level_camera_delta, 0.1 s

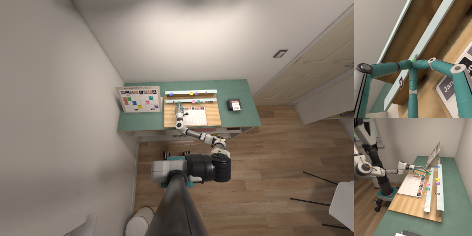R 19 1114 615, -3 24 97, 0 97 -24, 1, tips 0 -8 200, 5 3 199, -5 3 198. Base. Camera 1194, 0 93 38, 100 0 0

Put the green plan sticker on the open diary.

R503494475482500499499t500500500i497498499m502498499 B500500500
